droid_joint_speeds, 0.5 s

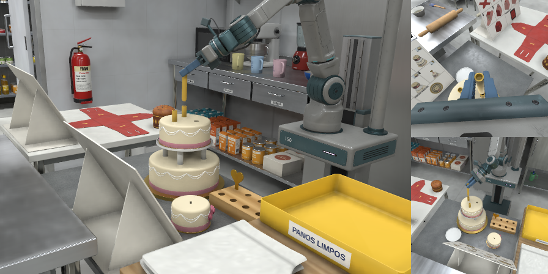R joints 13 16 19 104 109 -45 96, 643 -105 370, 56 -57 -60, -72 -70 -1, 15. Torso joints 513. Base. Camera 1372 991 557, -57 -77 -29, -81 59 2

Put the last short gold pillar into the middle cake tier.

[-0.08, 0.01, 0.03, -0.01, 0.01, -0.10, 0.04, 1.00, 0.000, 0.000, 0.000, 0.000]
